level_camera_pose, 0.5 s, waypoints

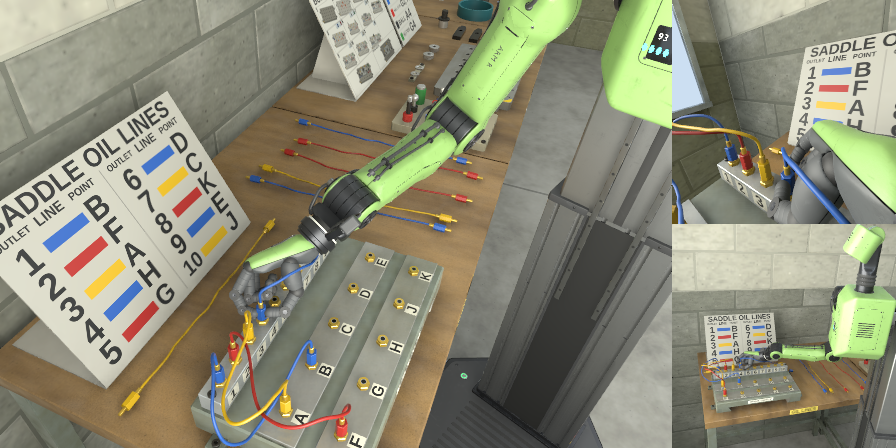R -94 610 483, -14 73 -67, -99 -13 5, 0, tips 21 38 104, 19 60 108, 6 45 63, -11 43 56. Base. Camera 706, 2 65 76, 100 -3 0
R477652371486573433401487505000t500500500i500500500m500500500r500500500 B500500500

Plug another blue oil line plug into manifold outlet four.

R477654371487573433401488506016t496488503i498509499m500499511r501497510
